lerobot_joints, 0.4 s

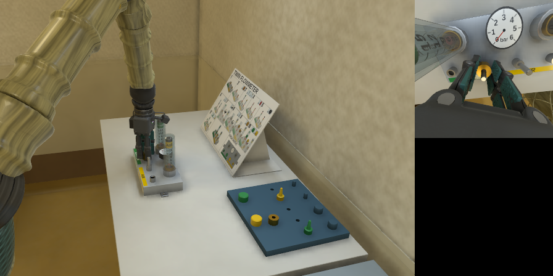R joints 128 -11 25 95 -23 -35 102, 724 89 68, 0 1 -100, -87 -50 0, 27. Torso joints 691. Base. Camera -102 -822 743, 71 54 -45, 62 -78 3
{"j1.pos": 127.7, "j2.pos": -10.9, "j3.pos": 24.7, "j4.pos": 95.2, "j5.pos": -22.6, "j6.pos": -34.8, "j7.pos": 102.5, "grip.pos": 24, "t1.pos": 690.9, "forward.pos": 0.0, "left.pos": 0.0, "turn_left.pos": 0.0}

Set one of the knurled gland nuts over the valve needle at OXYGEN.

{"j1.pos": 129.3, "j2.pos": -16.2, "j3.pos": 19.6, "j4.pos": 95.1, "j5.pos": -9.3, "j6.pos": -33.2, "j7.pos": 126.5, "grip.pos": 19, "t1.pos": 690.7, "forward.pos": 0.0, "left.pos": 0.0, "turn_left.pos": 0.0}
